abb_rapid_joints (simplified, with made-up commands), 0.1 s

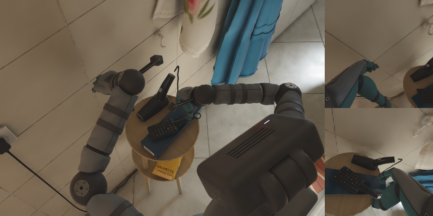R joints 38 57 -49 120 38 -87 72, 424 -228 824, -12 8 -99, 92 -36 -14, 60, tips 15 14 125, 24 95 127, 6 82 125, -10 40 66, -21 39 59. L joints 93 8 -70 81 54 -96 64, 528 -33 1036, 0 0 -100, -100 0 0, 96, tips 15 12 123, 21 -106 124, 4 -106 125, -13 -107 122, -28 -104 102. Torso joints 684. Camera 73 215 1840, 36 -34 -87, -71 -71 -2
T_ROB_R: MoveAbsJ [37.9,57.1,-48.6,119.7,38.1,-87.2,71.7], v10, fine, tool0;
T_ROB_R: g_MoveTo 59.8;
T_ROB_R: Set_thumb [15.4,13.8,124.6];
T_ROB_R: Set_index [23.5,95.2,127.4];
T_ROB_R: Set_middle [5.8,82.0,125.3];
T_ROB_R: Set_ring [-9.5,40.1,65.8];
T_ROB_R: Set_little [-21.1,38.9,59.3];
T_ROB_L: MoveAbsJ [92.7,8.4,-70.2,80.8,54.0,-96.3,64.2], v10, fine, tool0;
T_ROB_L: g_MoveTo 96.0;
T_ROB_L: Set_thumb [15.0,12.0,123.1];
T_ROB_L: Set_index [21.1,-105.6,124.2];
T_ROB_L: Set_middle [4.0,-106.2,125.3];
T_ROB_L: Set_ring [-12.6,-106.9,121.5];
T_ROB_L: Set_little [-28.2,-104.3,102.2];
Set_torso [684.3];

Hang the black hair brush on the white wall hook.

T_ROB_R: MoveAbsJ [37.4,54.8,-49.6,117.2,36.0,-86.6,72.3], v150, fine, tool0;
T_ROB_R: g_MoveTo 53.7;
T_ROB_R: Set_thumb [15.4,15.8,124.6];
T_ROB_R: Set_index [23.7,92.9,125.7];
T_ROB_R: Set_middle [5.8,77.0,125.3];
T_ROB_R: Set_ring [-10.1,40.2,66.6];
T_ROB_R: Set_little [-21.6,39.0,60.0];
